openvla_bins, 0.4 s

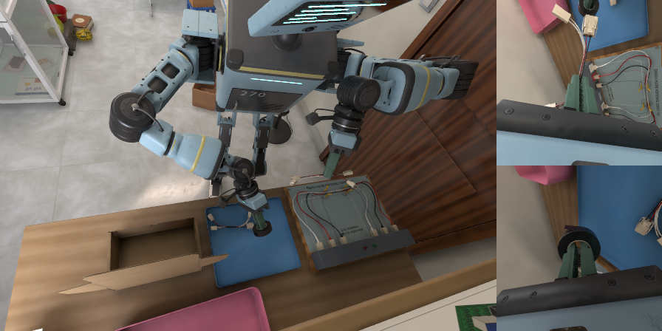R 44 196 759, 34 90 29, -47 -10 88, 7. L 213 18 634, -18 88 44, 25 -39 89, 3. Base. Camera 860, 19 -50 -84

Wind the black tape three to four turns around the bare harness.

149 102 125 57 123 59 70 128 128 128 128 128 128 0 128 128 128
